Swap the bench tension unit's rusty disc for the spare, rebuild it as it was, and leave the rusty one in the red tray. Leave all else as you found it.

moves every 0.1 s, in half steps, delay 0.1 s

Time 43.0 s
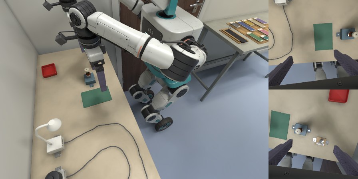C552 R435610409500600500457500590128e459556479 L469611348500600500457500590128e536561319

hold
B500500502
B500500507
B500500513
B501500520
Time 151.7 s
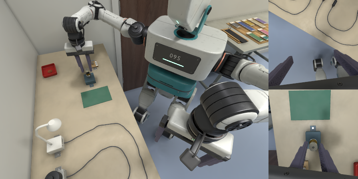C552 R440641391500600500402500480034e449589464 L541611275500600500414500551128e613561288

R500500500500436500500e497510499
R500500500500408500500
R499500498500398500500
R502500499500398500500
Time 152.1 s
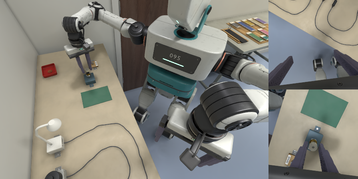C552 R440641391500600500432500427034e449590463 L541611275500600500414500551128e613561288

R502500499500398500500
R500500500500398500500
R500500500500398500500
R500500500500398500500
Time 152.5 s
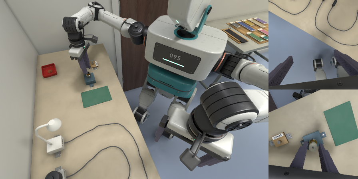C552 R440641390500600500504500400034e449590463 L541611275500600500414500551128e613561288

R500500500500398500500
R500500500500398500500
R500500500500398500500
R500500500500398500500
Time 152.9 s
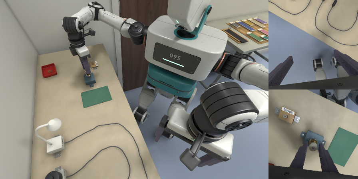C552 R440641390500600500573500432034e449590463 L541611275500600500414500551128e613561288

R500500500500398500500
R500500500500398500500e498508501
R500500500500398500500
R500500500500396500500
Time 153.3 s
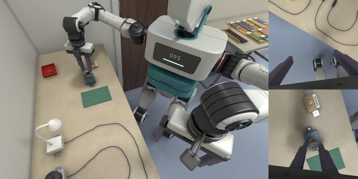C552 R440641390500600500600500503034e449591463 L541611275500600500414500551128e613561288

R500500500500396500500
R500500500500398500500
R500500500500398500500
R500500500500422500500
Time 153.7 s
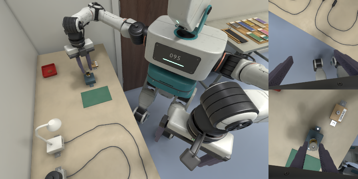C552 R440641390500600500568500574034e449591463 L541611275500600500414500551128e613561288

R500500500500464500500
hold
hold
R500500500500500500466
hold
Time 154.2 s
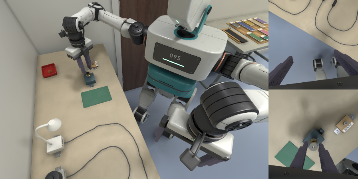C552 R440641390500600500555500584034e449591463 L541611275500600500414500551128e613561288

hold
hold
hold
hold
R500500500500524500500
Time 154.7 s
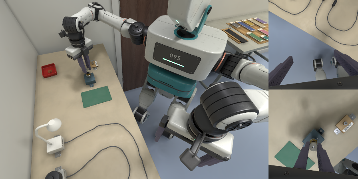C552 R440641391500600500555500584023e449591463 L541611275500600500414500551128e613561288

R500500500500568500500
R500500500500596500500
R500500500500604500500
R500500500500606500500e498502497
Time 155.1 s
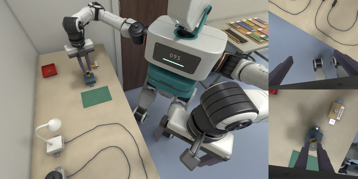C552 R440641390500600500590500544023e449590463 L541611275500600500414500551128e613561288

R500500500500606500500
R500500500500606500500
R500500500500606500500
R500500500500606500500
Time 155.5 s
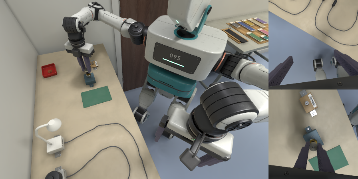C552 R440641390500600500589500455023e449590463 L541611275500600500414500551128e613561288

R500500500500606500500
R500500500498606501500e501502502
R500500500498606501500
R502500499500606500500
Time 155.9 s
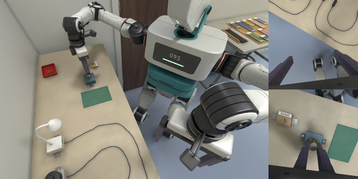C552 R440641391500600500529500404023e449590463 L541612275500600500414500551128e613561288

R502500499499606498500
R502500499497606499500
R502500499498606501500
R502500499498606501500
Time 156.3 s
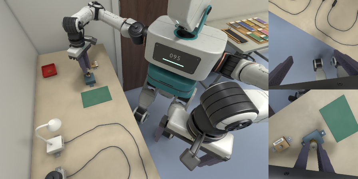C552 R440641391500600500450500413023e449589463 L541611275500600500414500551128e613561288

R502500499498606501500e499504498
R502500499500582500500
R501500497499540498500
hold
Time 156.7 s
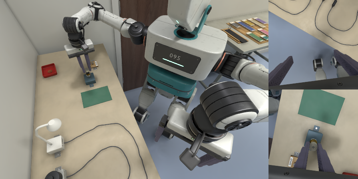C552 R440641391500600501412500453023e449590463 L541611275500600500414500551128e613561288

hold
R501500497498502501521
hold
hold
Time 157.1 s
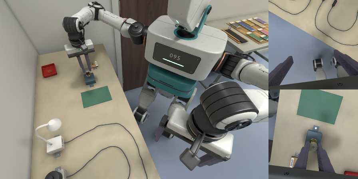C552 R440641391499600500411500455035e449590463 L541611275500600500414500551128e613561288

R500500500
R500496500500500500526
R500476500500496500500
R500458500500494500500
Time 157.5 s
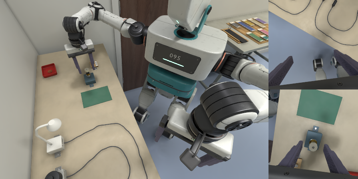C552 R440639390499600500411500454070e448590463 L541611275500600500414500551128e613561288

R500462500500494500500
R501474502
R500480500500498500500
R498480501500498500500
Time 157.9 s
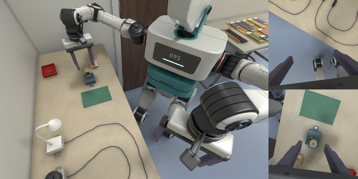C552 R440632390499600500413499451070e447591461 L541611275500600500414500551128e613561288

R498480501502496499500
R500480500
R500480500500498500500
R500480500500498500500e499498494
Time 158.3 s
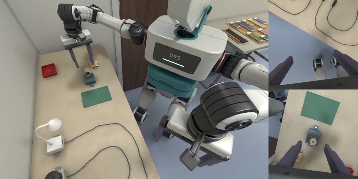C552 R440628391500600500414500449070e445592458 L541611275500600500414500551128e613561288

R500480500500498500500e499494494
R500478500500496500500e502480499 Le503498501
R500474500500496500500e507470503
R500468500500496500500e507458500
